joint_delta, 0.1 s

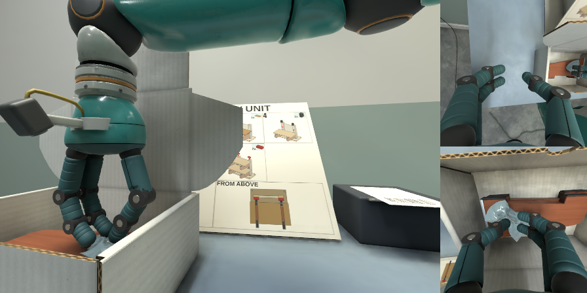R joints 132 13 -81 86 103 -83 14, 361 175 60, 0 0 -100, 6 100 0, 10, tips 0 -14 144, 12 14 146, -12 13 146. L joints 146 133 -99 115 -70 89 -79, 379 467 178, 30 -21 -93, -9 -98 19, 28, tips 0 23 146, 12 -22 147, -12 -22 147. Torso joints 376. Base. Camera 183 15 152, 99 17 1, 17 -99 0

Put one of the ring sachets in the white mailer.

R499500499500500500500528t500484502i500511501m500515501 L500500500500500500500499t500500500i500500501m500500501 B500500500
